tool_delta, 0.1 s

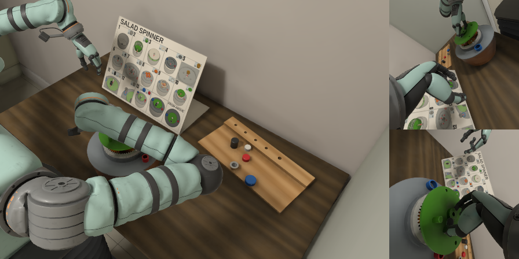R -184 693 622, 25 97 0, 1 0 100, 13, tips 14 21 90, 14 56 92, 5 37 56. L -315 652 855, 0 100 0, -88 0 48, 24, tips 13 -14 104, 13 -64 105, 6 -36 62. Base. Camera 878, 2 74 68, 100 -3 0

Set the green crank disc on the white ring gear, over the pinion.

R501499502500500501497t500501499i500497499m500500500 L500500500500500500501t500501500i500499500m500500500 B500500500
